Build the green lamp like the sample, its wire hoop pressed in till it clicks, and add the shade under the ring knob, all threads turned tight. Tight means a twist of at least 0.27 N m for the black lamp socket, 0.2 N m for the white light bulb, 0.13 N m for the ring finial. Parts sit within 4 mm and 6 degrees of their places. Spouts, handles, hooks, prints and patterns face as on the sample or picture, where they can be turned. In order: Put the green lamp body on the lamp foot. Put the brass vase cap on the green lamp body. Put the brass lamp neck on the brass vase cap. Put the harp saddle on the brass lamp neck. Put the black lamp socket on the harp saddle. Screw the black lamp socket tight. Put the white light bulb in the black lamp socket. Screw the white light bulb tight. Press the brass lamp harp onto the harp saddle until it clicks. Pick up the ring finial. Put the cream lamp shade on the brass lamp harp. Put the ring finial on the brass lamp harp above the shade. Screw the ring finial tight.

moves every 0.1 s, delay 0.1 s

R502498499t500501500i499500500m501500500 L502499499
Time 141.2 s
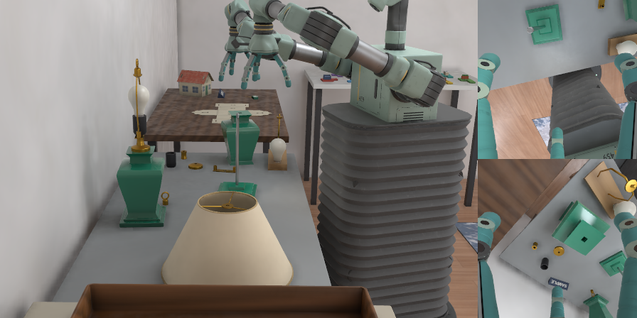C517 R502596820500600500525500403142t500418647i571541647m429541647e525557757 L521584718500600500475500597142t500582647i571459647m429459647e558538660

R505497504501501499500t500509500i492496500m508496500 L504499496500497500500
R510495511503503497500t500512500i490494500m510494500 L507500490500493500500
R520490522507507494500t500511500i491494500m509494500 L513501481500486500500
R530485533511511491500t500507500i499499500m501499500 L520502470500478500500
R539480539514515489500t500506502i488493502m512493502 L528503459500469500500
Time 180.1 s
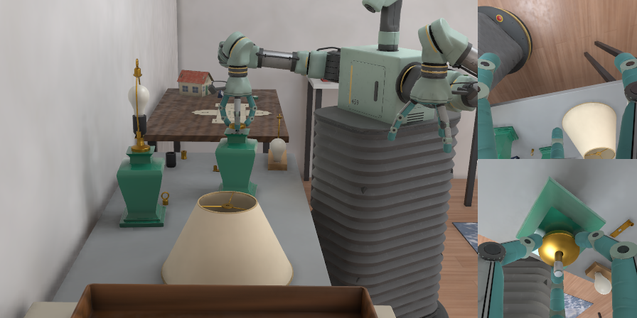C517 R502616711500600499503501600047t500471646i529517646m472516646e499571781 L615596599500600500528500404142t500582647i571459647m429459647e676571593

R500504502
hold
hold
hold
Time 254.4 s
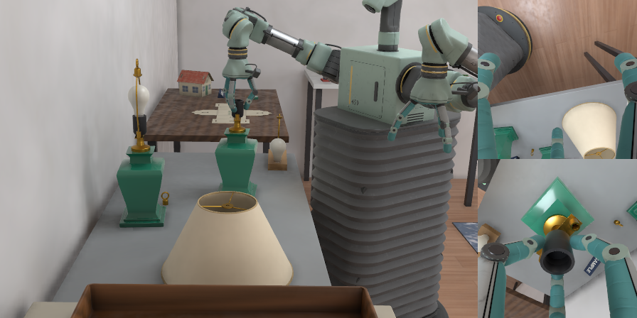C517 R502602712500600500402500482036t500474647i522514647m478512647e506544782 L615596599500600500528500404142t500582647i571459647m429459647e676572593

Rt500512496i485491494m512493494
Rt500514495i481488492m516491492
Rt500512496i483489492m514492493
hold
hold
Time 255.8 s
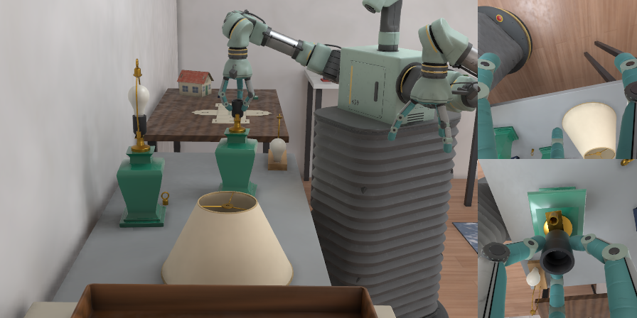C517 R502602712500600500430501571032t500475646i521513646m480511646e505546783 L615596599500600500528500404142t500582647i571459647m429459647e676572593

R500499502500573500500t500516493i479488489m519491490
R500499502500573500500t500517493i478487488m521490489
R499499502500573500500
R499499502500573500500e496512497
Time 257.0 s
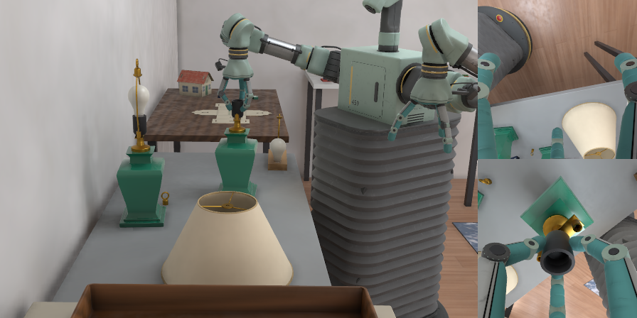C517 R502602711500600500599500516032t500476646i520513646m480512646e502554781 L615596599500600500528500404142t500582647i571459647m429459647e676572592

R500499503500543500500
R500499503500542500500
R500499503500535500500
R500499503500526500500m519487490
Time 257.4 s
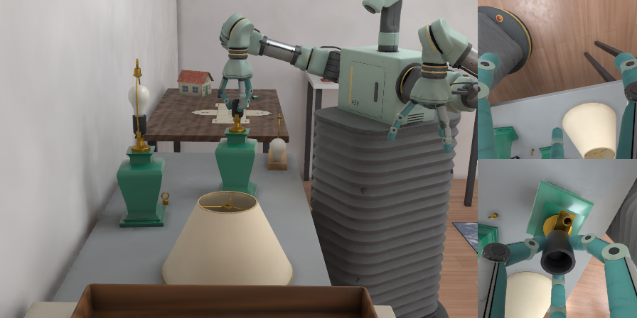C517 R502602711500600500595500469032t500476646i522512646m481513646e502557781 L615596599500600500528500404142t500582647i571459647m429459647e676572592

R501499503500519500500
R501499503500516500500i475489487m517486490
R501499503500515500500
R501499503501515500500
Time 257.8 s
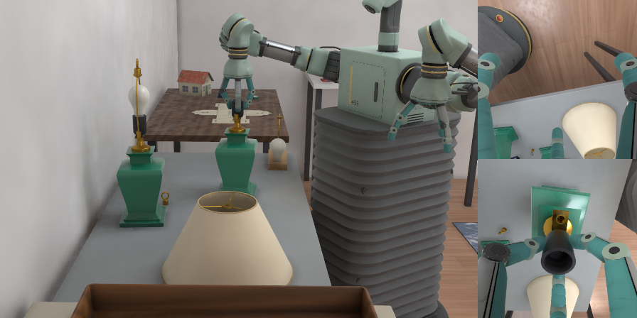C517 R501602711499600500586500449032t500476646i523512647m482513646e501558781 L615596599500600500528500404142t500582647i571459647m429459647e676572593

R501499503501515500500
R501499503500515500500i474490487m517486490
R501499502499496500500
hold
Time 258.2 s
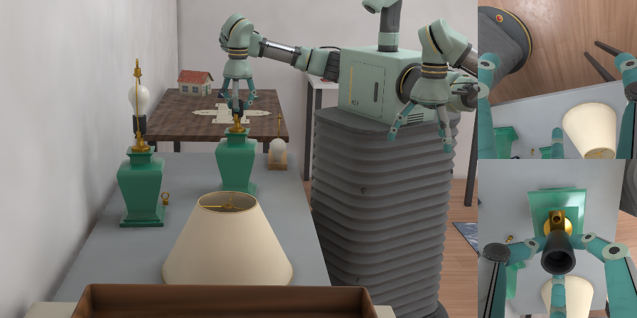C517 R501602711499600500576501436032t500477646i522512647m481512646e501558780 L615596599500600500528500404142t500582647i571459647m429459647e676572593

hold
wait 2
R501500502t500523488i467482478m529483481
R501501502501501499500t500528484i462479472m534480475
R501503501501503499500t500529483i462479471m535480474
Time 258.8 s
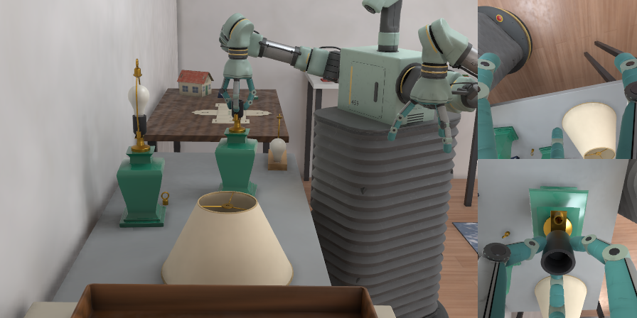C517 R501602711499600499582500443032t500477646i520514646m480511646e501558781 L615596599500600500528500404142t500582647i571459647m429459647e676572593

R501504501501504499500
R501504501501507499500
R501504502501512500500
R501503502500516500500
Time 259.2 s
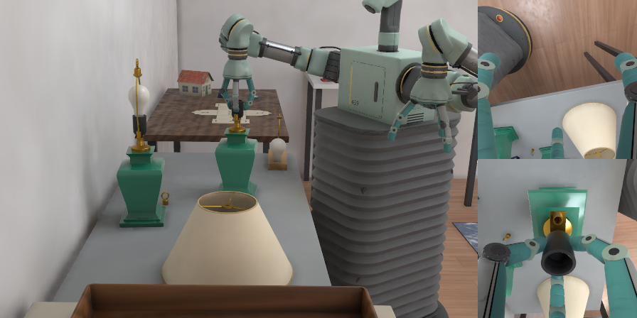C517 R501602711500600500580500440031t500478645i521513646m481511645e501559780 L615596599500600500528500404142t500582647i571459647m429459647e676572593

R501503502500518500500
R501503502500517499500
R501502502500513499500t500528484i459481471m532478476
R502503502500510499500
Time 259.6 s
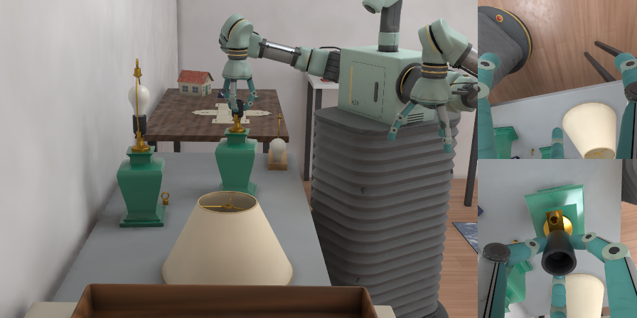C517 R501602711500600500568500427031t500478645i522512646m482513645e501559780 L615596599500600500528500404142t500582647i571459647m429459647e676572593

R502503502500508500500
R502503502500507500500i458483470m530477476
R502503502501507500500
R502502502501507500500
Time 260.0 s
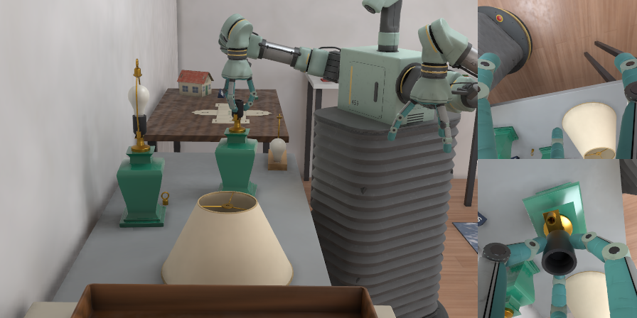C517 R501602711500600500561500421031t500478645i523512646m483513645e501560780 L615596599500600500528500404142t500582647i571459647m429459647e676572593

R502502502500507500500
R502503502500507500500
R502503502500507499500
R502502502500507499500
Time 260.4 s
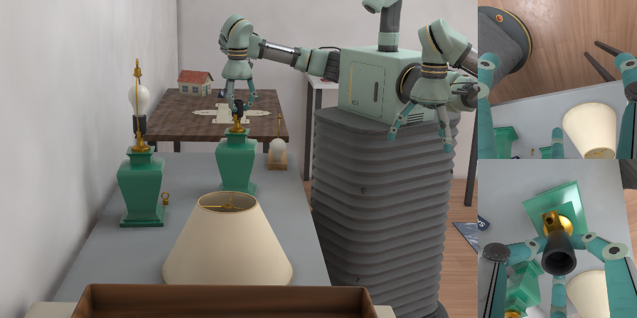C517 R501602711500600500555500416031t500478645i523512646m482513645e501560779 L615596599500600500528500404142t500582647i571459647m429459647e676572593

R502502502500507499500i457484469m530476476
R502503502500509500500
R501499501500499500500
hold
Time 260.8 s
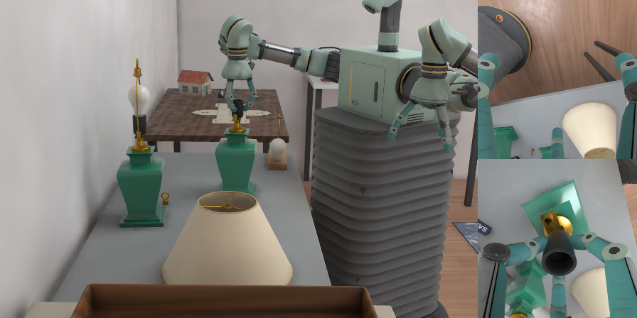C517 R501602711500600500549500413031t500478645i522512646m482513645e501561779 L615596599500600500528500404142t500582647i571459647m429459647e676572593

hold
hold
hold
Rt500523488i464484476m526481482
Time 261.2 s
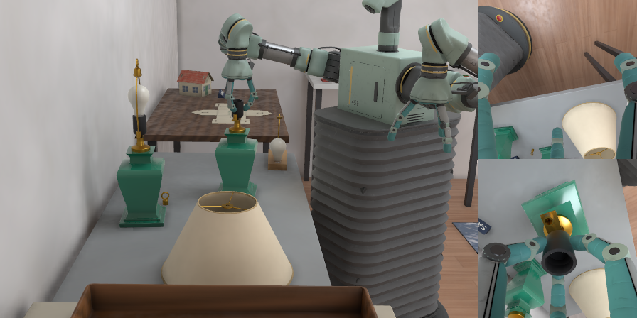C517 R501602711500600500552500415031t500478645i522513646m482512645e501560779 L615596599500600500528500404142t500582647i571459647m429459647e676572593

Rt500509496i484494494m511492495
Rt500499500i500500501m500500501
Rt500498500i501501500m499501500
R500500502t500498500i502502500m497501500
Rt500498499i502503499m497501499
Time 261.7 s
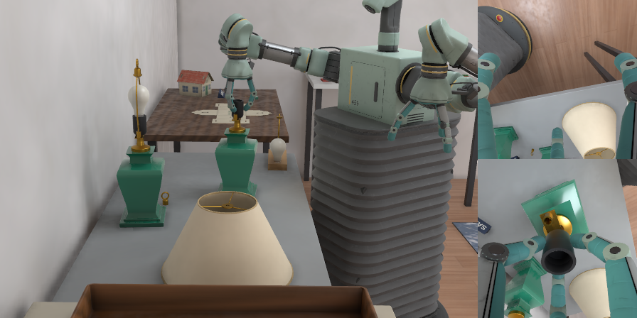C517 R501602711500600500552500414035t500475646i524513647m480513646e501560779 L615596599500600500528500404142t500582647i571459647m429459647e676572593

Rt500498500
Rt500499500
Rt500498501m497501501
Rt500498501m497501501
Rt500498501m497501501
hold
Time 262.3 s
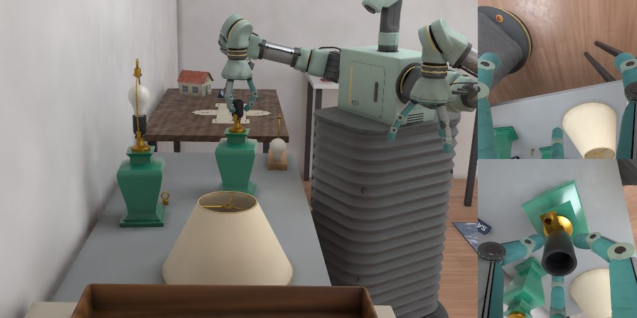C517 R501602711500600500551500414043t500471646i526516646m476515646e501560779 L615596599500600500528500404142t500582647i571459647m429459647e676572593

Rt500499500
Rt500499500m499500500
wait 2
R501497501 L501497501
R501493501e500495499 L501493501e498494499
R501486501e500488499 L501486501e498487499
R500478501e500480499 L500477502e498478499
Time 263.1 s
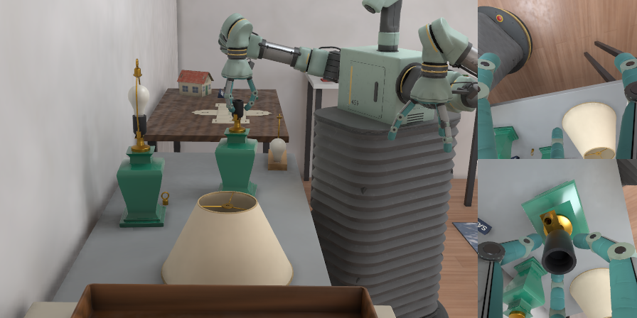C517 R501601711500600500551500414044t500470646i526516646m474515646e501560779 L615595599500600500528500404142t500582647i571459647m429459647e676572593

R500471502e500473499 L501469502e497472499
R500466502i500499500e501469498 L501465502e497468499
R501469502e500471499 L501468501e498470499
R501470501e500472498 L501469501e498471500
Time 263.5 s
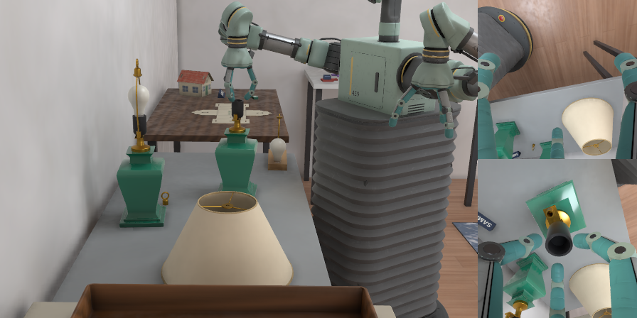C517 R501592711500600500551500414044t500470646i526515646m474515646e501552779 L615586599500600500528500404142t500582647i571459647m429459647e675564592

R501474501e500475499 L501473501e498473499
R500473501e500475499 L501472501e499473500
R500475502e499477499 L501474502e498475499
R500473502e499475499 L501472502e498473499
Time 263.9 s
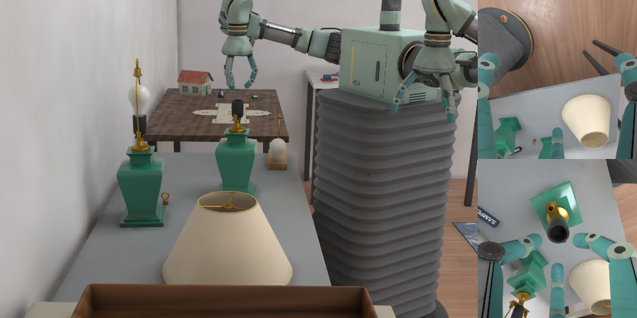C517 R501583711500600500551500414044t500470646i526515646m474515646e501543779 L615577599500600500528500404142t500582647i571459647m429459647e675554593

R501471502e499473499 L501471502e498472499
R501469502e500470499 L501468501e499469500
R501471501e500472499 L501470501e499471500
R501474501e500475499 L501472501e498473499
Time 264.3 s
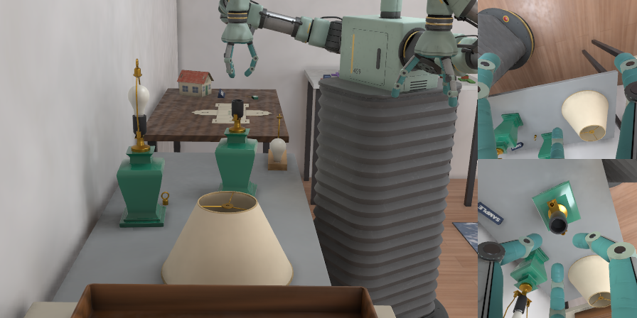C517 R501574711500600500551500414044t500470646i526515646m474515646e501534779 L615568599500600500528500404142t500582647i571459647m429459647e675545592

R500479501e499479499 L501478501e499477499
R500486502e499485499 L501485501e499483499
R500493502
hold
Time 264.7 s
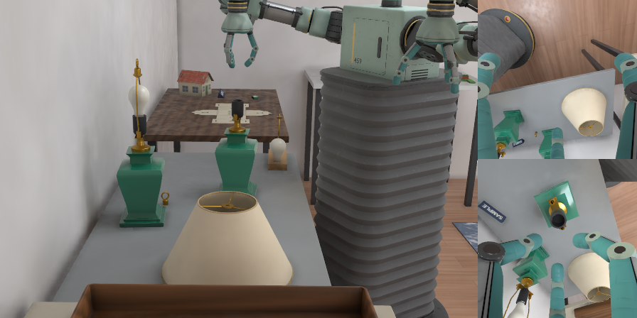C517 R501567711500600500551500414044t500470646i526515646m474515646e501526779 L615561599500600500528500404142t500582647i571459647m429459647e676537593

hold
hold
hold
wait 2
B500501495
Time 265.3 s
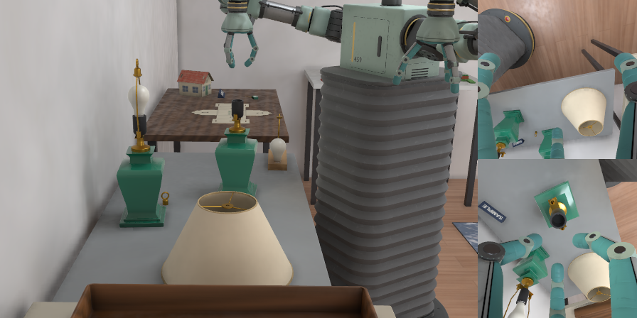C517 R501567711500600500551500414044t500470646i526515646m474515646e501526779 L615561599500600500528500404142t500582647i571459647m429459647e676537593

B500502487
B500504477
B500505468
B500506460
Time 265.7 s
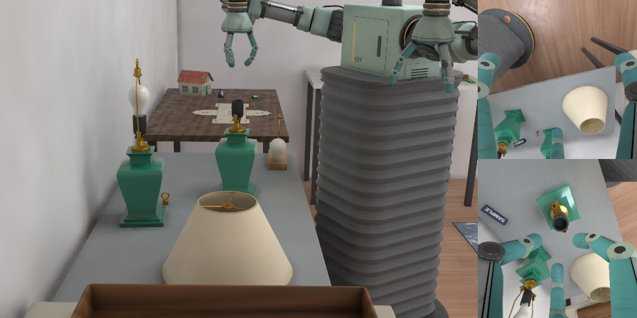C517 R501567715500600500549500413044t500470646i526515646m474515646e503526783 L611561599500600500525500403142t500582647i571459647m429459647e672537590

B500508452
B500509444
B500510436
B501511430
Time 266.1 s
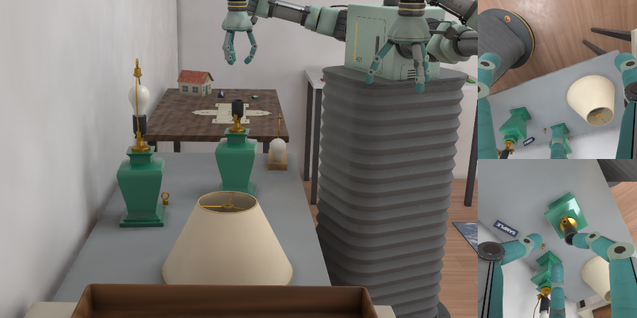C517 R501567728500600500537500407044t500470646i526515646m474515646e512526795 L596561599500600500512500401142t500582647i571459647m429459647e655537583

B501512425
B501513421
B500513417
B500514414
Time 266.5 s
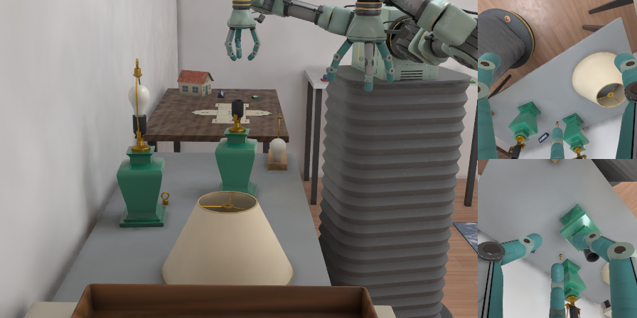C517 R505567749500600500517500401044t500470646i526515646m474515646e530526813 L571561603500600500491500400142t500582647i571459647m429459647e626537576

B501514412
B501515411
L501498501 B501514411
B500514412
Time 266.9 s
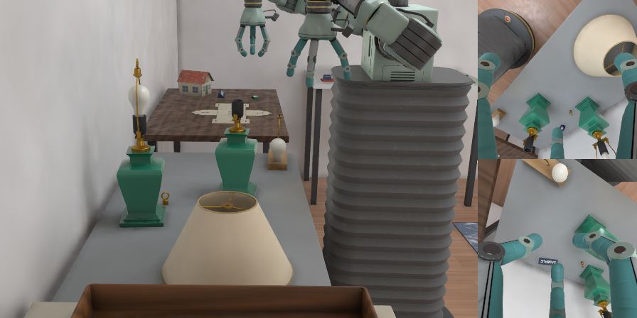C517 R516567772500600500492500400044t500470646i526515646m474515646e555526828 L545561615500600500467500405142t500582647i571459647m429459647e591537575

B501514414
B501513417
B501512422
B500512427
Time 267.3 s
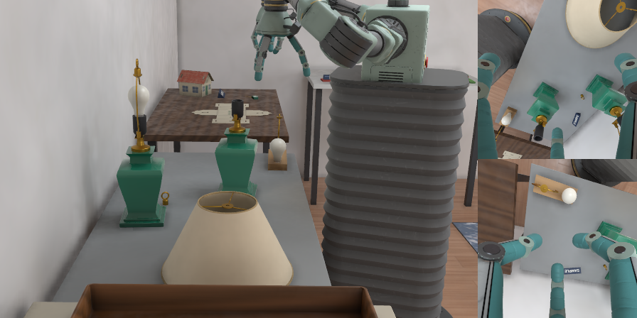C517 R532567792500600500469500405044t500470646i526515646m474515646e583526837 L522561633500600500445500416142t500582647i571459647m429459647e556537583

B500511433
B500510439
B500508446
B500508454
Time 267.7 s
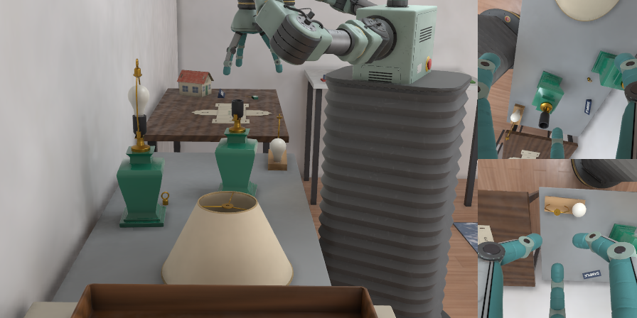C517 R548567805500600500451500413044t500470646i526515646m474515646e607526839 L507561650500600500430500428142t500582647i571459647m429459647e531537594

B500506462
B500505471
B500503480
B500502490
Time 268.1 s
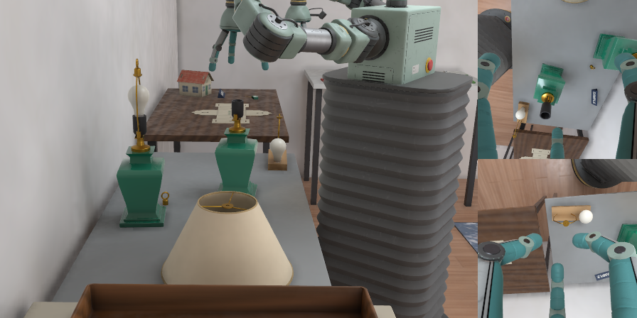C517 R558567811500600500441500419044t500470646i526515646m474515646e621526838 L500561662500600500423500437142t500582647i571459647m429459647e518537604

hold
hold
R503499500t500498500i501501500m498501500 L502499501t500499500i499501500m501500500
R508499502t500494500i505503500m495503500 L504501507500501500500t500491500i492505500m508505500
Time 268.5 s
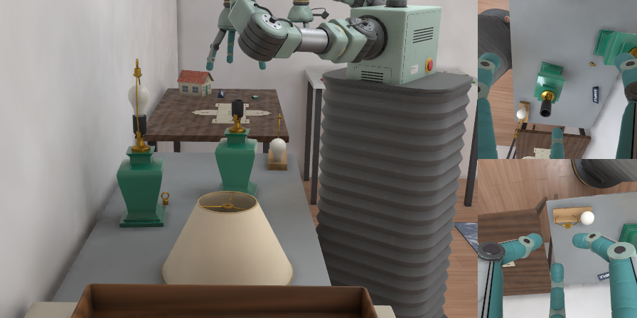C517 R560567812500600500440500420044t500470646i526515646m474515646e623526838 L499561664500600500422500438142t500582647i571459647m429459647e516537605

R515498504 L507505515500503500500t500488500i490506500m510506500
R528497508 L511511528500507500500t500489500i490505500m510506500
R540496512500499500500 L516516541500510500500t500492500i491505500m509505500e481491524
R552495516 L520522553500512500500t500494500i490505500m510506500
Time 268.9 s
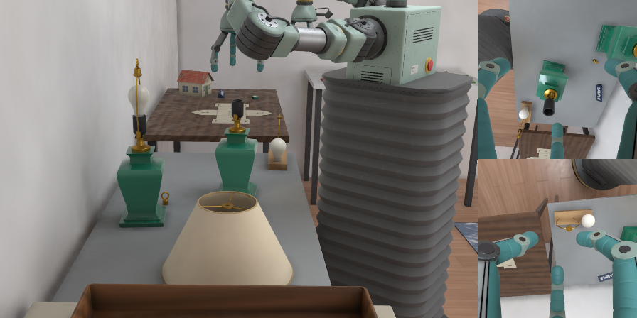C517 R565567813500600500440500420055t500464646i531518646m469518646e626526839 L500564669500600500419500441123t500569647i560465647m440465647e514536607

R559495518500498500500 L523525560500513500500t500495500i490506500m510506500
R564495519 L525527563501514500500t500495500i491506500m509505500
R565495519 L525527564501514500500t500493500i490506500m510506500
R565495518500499500500 L524528564501514500500t500492500i490506500m510506500
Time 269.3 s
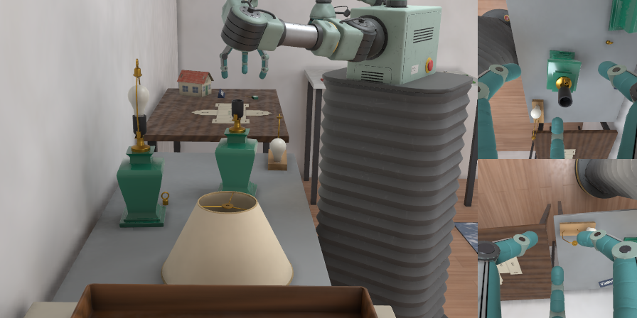C517 R583566819500600500441500419056t500464646i531518646m469518646e644526842 L507572688500600499411499454100t500562647i549472647m451472647e505534619

R565494518500498500500 L523528564501514500500t500492500i496502500m504502500
R565494518 L523529563501514500500t500492500i496502500m504502500
R565494518 L523529563501514500500t500491500
R565494518500499500500 L523532561501514500500t500500499i495503499m505503499
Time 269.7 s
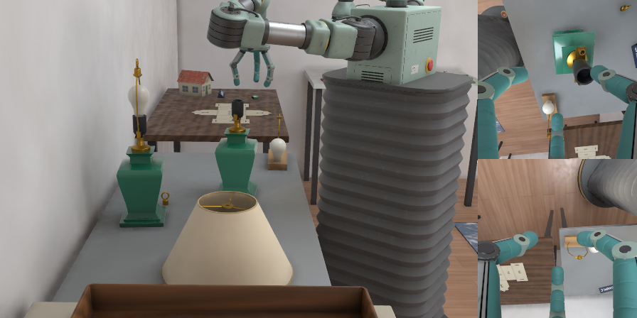C517 R605564825500600500443500418056t500464646i531518646m469518646e667528841 L515582710500600499405500469083t500552647i542476647m458476647e495535641

R564495517 L522535559501514500500t500488498i480512495m520512495
R558495515500498499500 L521539557501513500500t500497500i497502500m503502500
R550495513 L520542554501512500500i505497501m495497501
R538496510 L519545552500512500500i510494502e502525561
